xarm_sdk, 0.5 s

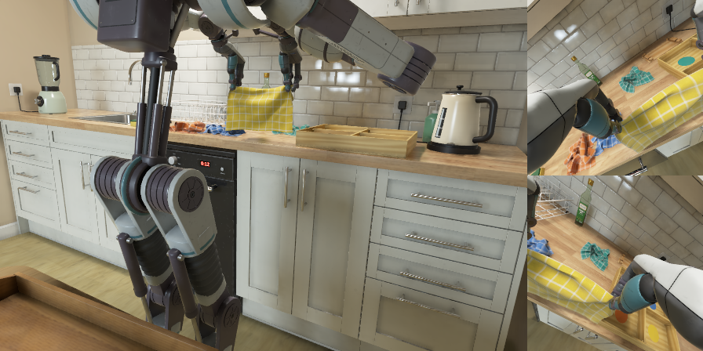R 551 -72 1131, 0 -1 -100, 100 -1 0, 0, tips 20 49 155, 26 66 155, 5 61 154. L 553 171 1130, 1 1 -100, -100 0 -1, 0, tips 22 -50 154, 31 -67 156, 7 -62 155. Base. Camera -654 -606 1128, 86 45 -25, 47 -88 3
right.set_servo_cartesian([551.4, -71.5, 1131.0, -179.9, 0.6, 89.5])
right.set_gripper_position(0)
right.move_thumb(20.3, 49.2, 154.5)
right.move_index(25.8, 66.4, 155.5)
right.move_middle(4.6, 60.7, 154.5)
left.set_servo_cartesian([553.2, 171.3, 1129.6, -179.6, 0.6, -89.9])
left.set_gripper_position(0)
left.move_thumb(22.1, -49.7, 154.2)
left.move_index(31.0, -67.0, 156.0)
left.move_middle(6.7, -61.8, 155.1)
base.move(0.0, 0.0, 0.0)

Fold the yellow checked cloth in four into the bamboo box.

right.set_servo_cartesian([551.7, -71.3, 1130.8, -179.7, 0.6, 89.5])
right.move_thumb(25.1, 83.1, 140.0)
right.move_index(28.9, 43.7, 145.9)
right.move_middle(6.5, 51.1, 149.4)
left.set_servo_cartesian([552.5, 171.3, 1129.2, -179.8, 0.6, -90.0])
left.move_thumb(25.4, -81.9, 140.7)
left.move_index(28.6, -44.8, 146.4)
left.move_middle(7.0, -52.3, 150.2)
base.move(-0.1, 0.1, 0.0)
